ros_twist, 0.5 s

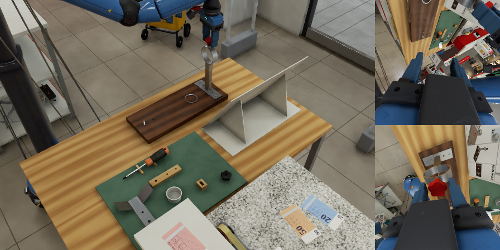R 691 -289 291, -1 1 -100, 19 -98 -1, 48. L 585 -146 340, -26 -73 -63, 35 -68 65, 62. Base. Camera 195 -1421 1073, 23 66 -72, 94 -34 -1

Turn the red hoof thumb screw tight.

right_twist: {linear: {x: -0.001, y: 0.001, z: 0.000}, angular: {x: 0.00, y: -0.01, z: 2.17}}
right_gripper: {position: 0.048}
left_twist: {linear: {x: 0.000, y: 0.000, z: 0.000}, angular: {x: 0.00, y: 0.00, z: 0.00}}
left_gripper: {position: 0.062}
cmd_vel: {linear: {x: 0.000, y: 0.000}, angular: {z: 0.000}}
